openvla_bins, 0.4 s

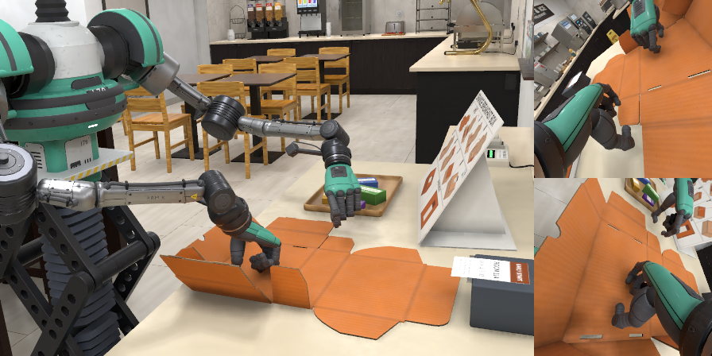R -30 194 1098, -2 98 21, 67 -15 73, 26, tips 16 18 106, 17 74 106, 6 44 75, -10 40 66, -21 39 60. L 151 107 1252, 7 99 12, 4 -12 99, 27, tips 16 -18 106, 16 -76 108, 6 -44 75, -10 -40 66, -22 -40 60. Base. Camera 495, -5 -96 -28

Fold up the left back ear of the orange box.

128 128 128 128 128 128 91 128 128 128 128 128 128 128 128 128 128 128 128 128 128 128 136 149 129 128 135 132 72 128 128 128 128 128 128 128 128 128 128 128 128 128 128 128 128 128 128
